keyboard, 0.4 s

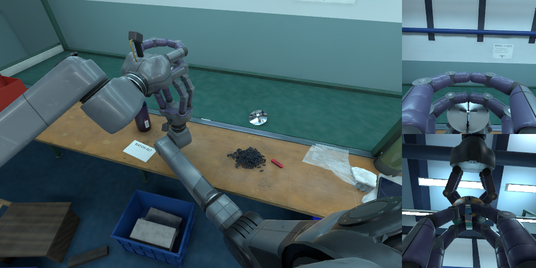R -87 282 544, -1 -100 -2, 93 -1 -38, 4, tips 22 -13 175, 22 10 175, -22 11 174, -22 -10 174. L -86 206 551, 29 -5 96, 96 0 -29, 0, tips 22 10 155, 22 -7 156, -22 -9 156, -22 9 156. Camera 640, 0 69 72, 100 0 0

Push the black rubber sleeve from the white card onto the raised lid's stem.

R> x4 L> z15 thumb 0 8 1 index 0 -12 1 middle 0 -10 1 ring 0 10 2
